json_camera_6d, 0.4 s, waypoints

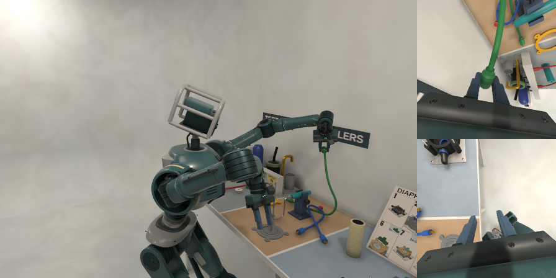R 214 322 1013, 19 98 -6, -80 12 -59, 45. L 605 54 1398, 24 72 66, -95 1 33, 25. Base. Camera 718, 1 -97 -23
{"right": {"position": [0.214, 0.322, 1.013], "rotation": [0.574, -0.160, -0.803, -0.797, 0.116, -0.593], "gripper": 0.045}, "left": {"position": [0.605, 0.054, 1.398], "rotation": [-0.226, 0.699, -0.679, -0.945, 0.012, 0.326], "gripper": 0.025}, "base": [0.000, 0.000, 0.000]}

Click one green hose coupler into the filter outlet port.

{"right": {"position": [0.214, 0.322, 1.013], "rotation": [0.574, -0.160, -0.803, -0.797, 0.117, -0.592], "gripper": 0.045}, "left": {"position": [0.612, -0.009, 1.346], "rotation": [-0.355, 0.791, -0.499, -0.841, -0.037, 0.540], "gripper": 0.000}, "base": [0.000, 0.000, 0.000]}
